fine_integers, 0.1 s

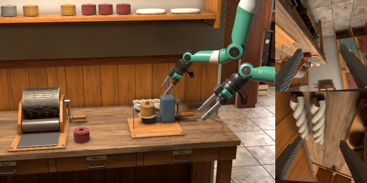R 337 -418 141, 47 -30 -83, 8 95 -31, 80. L 281 88 200, 67 -10 -73, 15 99 0, 80. Base. Camera 717 1385 735, -12 -94 -31, -99 13 0
33722,-41801,14093,-5,26112,-4352,8000,28058,8791,19994,1804,23849,-695,8000,0,0,0

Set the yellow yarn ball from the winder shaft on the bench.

32949,-41280,15366,-7,25746,-4600,8000,28061,8784,19986,1785,23871,-700,8000,-1,-1,0
